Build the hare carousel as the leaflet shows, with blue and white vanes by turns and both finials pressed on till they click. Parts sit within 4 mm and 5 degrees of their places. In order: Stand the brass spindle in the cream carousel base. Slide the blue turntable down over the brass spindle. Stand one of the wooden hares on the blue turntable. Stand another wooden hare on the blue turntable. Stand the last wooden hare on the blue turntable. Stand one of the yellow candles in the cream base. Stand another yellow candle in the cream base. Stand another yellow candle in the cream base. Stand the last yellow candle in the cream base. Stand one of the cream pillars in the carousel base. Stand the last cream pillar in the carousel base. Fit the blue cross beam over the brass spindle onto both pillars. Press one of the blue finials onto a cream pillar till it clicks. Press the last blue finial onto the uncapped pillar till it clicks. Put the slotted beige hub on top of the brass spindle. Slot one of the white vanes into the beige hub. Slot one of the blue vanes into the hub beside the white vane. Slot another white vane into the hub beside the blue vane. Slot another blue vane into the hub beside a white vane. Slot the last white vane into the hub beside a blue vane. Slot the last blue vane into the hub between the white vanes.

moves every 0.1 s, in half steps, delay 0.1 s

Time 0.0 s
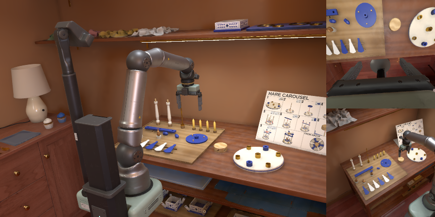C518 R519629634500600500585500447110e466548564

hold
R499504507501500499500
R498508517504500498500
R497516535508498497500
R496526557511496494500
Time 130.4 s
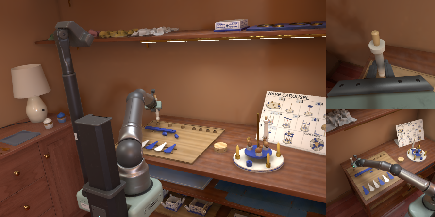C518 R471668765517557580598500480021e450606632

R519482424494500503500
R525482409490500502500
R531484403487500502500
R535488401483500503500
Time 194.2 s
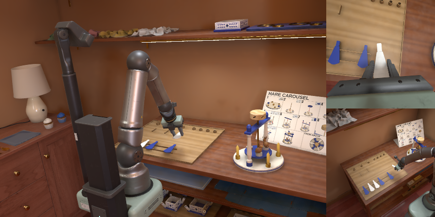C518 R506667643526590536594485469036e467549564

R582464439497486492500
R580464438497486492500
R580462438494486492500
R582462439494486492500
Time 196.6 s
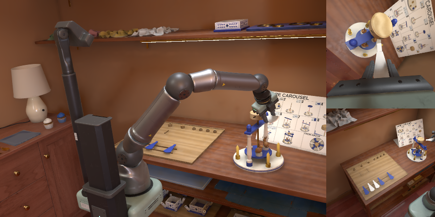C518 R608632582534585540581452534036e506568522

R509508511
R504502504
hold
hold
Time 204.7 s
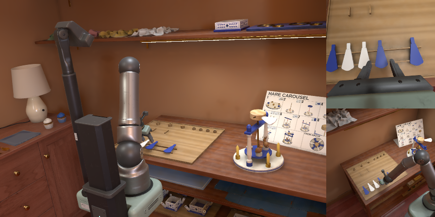C518 R457684668526587542585500447053e453558593

R507520510
R510532515
R512538519
R512536519
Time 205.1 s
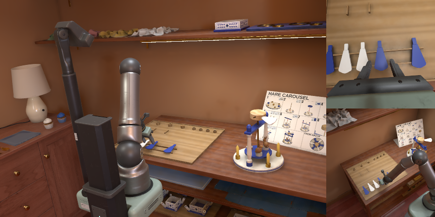C518 R459689670526587542585500447053e454563599

R510530515
R507518510
R503510503
R500502500
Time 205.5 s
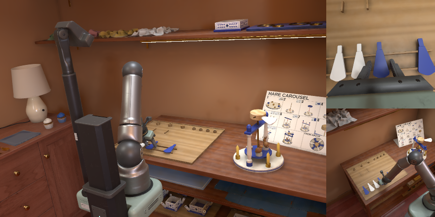C518 R460695673526587542585500447053e455566603

hold
R500500500500500500460
R500500500500500500460
R500500500500500500460
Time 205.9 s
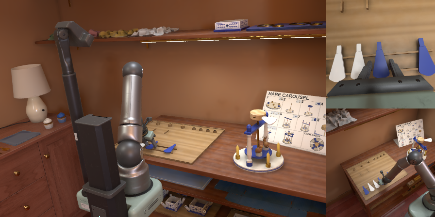C518 R460695673526587542585500447039e455566604

hold
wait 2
R500490500
R504480498
R518476490
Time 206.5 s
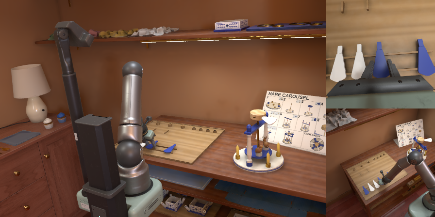C518 R461693673526587543585500447039e455565602

R538476480496502499500
R560470471494502497500
R574464462494502495500
R583460455493502493500
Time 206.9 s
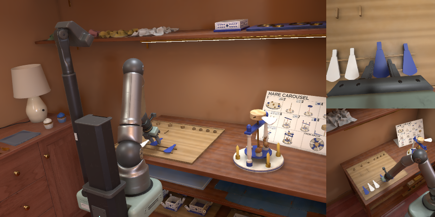C518 R473686667529587539584497446039e458559594

R585458453491502495500
R586460452491502495500
R585458451493504493500
R585458448493504493500
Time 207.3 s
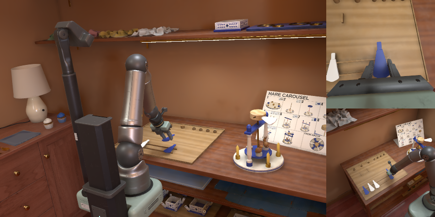C518 R491677656533588534583490445039e463554582

R582458445491502495500
R580458444491502495500
R579458442493502493500
R580458441493502493500
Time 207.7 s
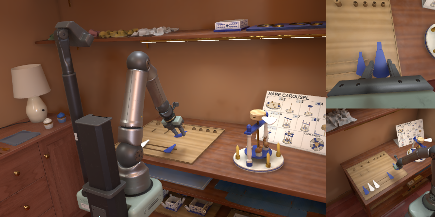C518 R509668644537588528581483444039e465550570

R579458439491502495500
R577458438491502495500
R576458437493502493500
R574458435493502493500
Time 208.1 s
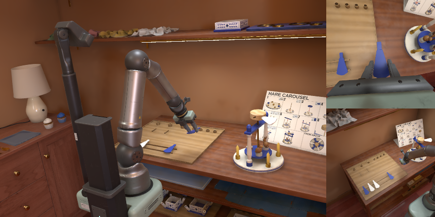C518 R526658630542588523580477444039e465547560

R573458434491502495500
R571458433491504495500
R571458430493504493500
R566460433493502493500
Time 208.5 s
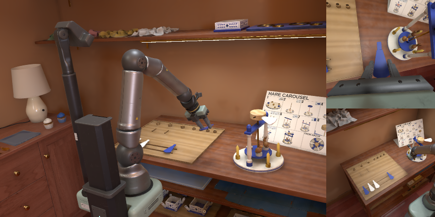C518 R542649615546587517577470444039e462546554

R559464437494502495500
R547472450496502496500
R533480462496502496500
R526484472
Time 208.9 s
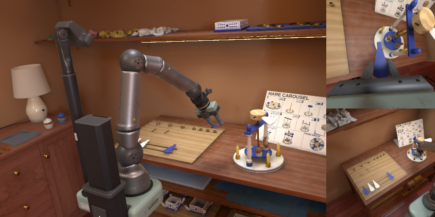C518 R553643604549586513576465444039e461545551

R526484472496500499500
R537480461494502497500
R554474452494502495500
R570472448494502495500
